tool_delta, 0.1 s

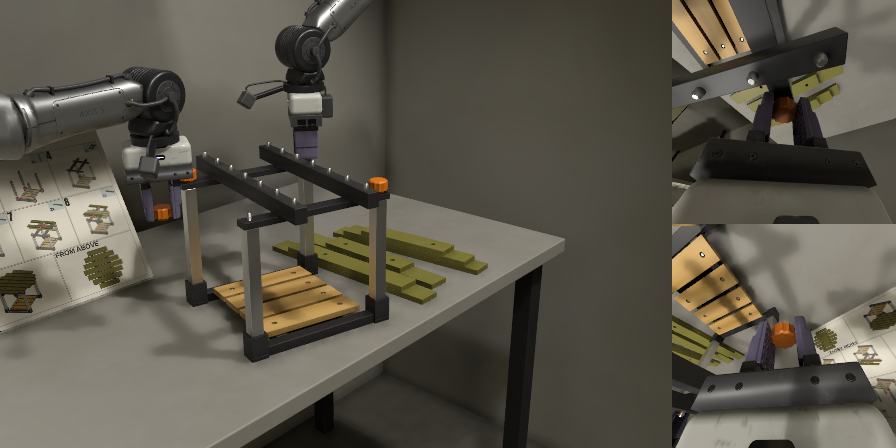R -264 373 1086, 0 100 1, -95 1 -30, 27. L -57 340 1307, 1 100 0, -11 0 99, 27. Base. Camera 1317, 0 35 94, 100 1 0

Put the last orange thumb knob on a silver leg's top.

R535475480500500445492 L500500502500500500491 B500500500
